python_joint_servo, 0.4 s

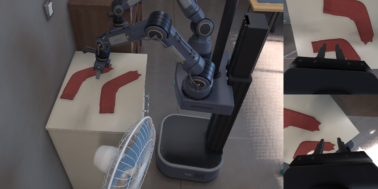R joints -15 41 -7 83 -18 61 56, 535 -142 399, -1 0 -100, -59 -81 1, 43. L joints -10 39 -4 86 -27 46 22, 581 170 400, 24 0 -97, 0 -100 0, 31. Torso joints 539. Base. Camera 195 1142 1323, 11 -68 -73, -99 -16 0
right.servo_j([-0.269, 0.722, -0.115, 1.443, -0.309, 1.069, 0.975])
right.gripper.move(0.043)
left.servo_j([-0.180, 0.679, -0.065, 1.501, -0.463, 0.804, 0.390])
left.gripper.move(0.031)
torso.move(0.539)
base.move(0.000, 0.000, 0.000)

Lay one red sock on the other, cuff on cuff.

right.servo_j([-0.283, 0.912, -0.153, 1.300, -0.267, 1.014, 1.147])
left.servo_j([-0.102, 0.915, -0.064, 1.239, -0.468, 0.714, 0.327])
